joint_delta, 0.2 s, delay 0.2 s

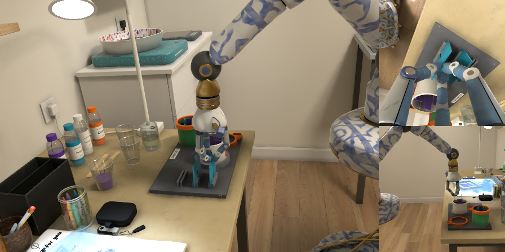R joints -22 40 -18 93 15 47 12, 569 74 98, 4 -1 -100, 97 -25 4, 0, tips 0 -9 146, 5 4 145, -6 4 145. Torso joints 477. Camera 560 893 566, 6 -91 -41, -99 -2 -11

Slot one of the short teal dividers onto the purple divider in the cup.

R488461471491505550488507t500516491i482487486m516488488
